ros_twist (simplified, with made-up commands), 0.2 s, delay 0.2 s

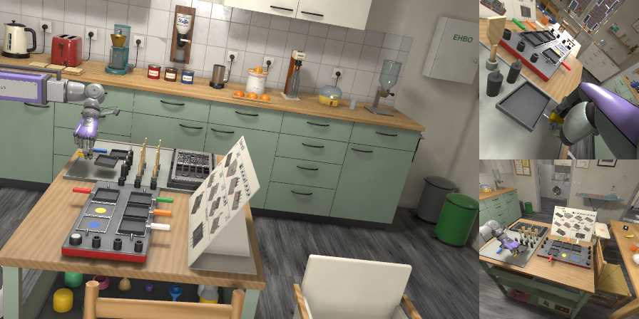R 549 -208 932, 0 1 -100, -26 -96 -1, 10, tips 15 35 122, 23 60 122, 7 60 123, -8 29 65, -16 31 56. Base. Camera 460 -1836 1580, 36 87 -34, 93 -32 17

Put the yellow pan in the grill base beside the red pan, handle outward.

twist: {linear: {x: -0.028, y: -0.227, z: 0.032}, angular: {x: 0.01, y: -0.06, z: -0.01}}
gripper: {position: 0.000}
thumb: {thumb_x: 0.000, thumb_y: 0.000, thumb_z: 0.000}
index: {index_x: 0.000, index_y: 0.000, index_z: 0.000}
middle: {middle_x: 0.000, middle_y: 0.000, middle_z: 0.000}
ring: {ring_x: 0.000, ring_y: 0.000, ring_z: 0.000}
little: {little_x: 0.000, little_y: 0.000, little_z: 0.000}
cmd_vel: {linear: {x: 0.000, y: 0.000}, angular: {z: 0.00}}
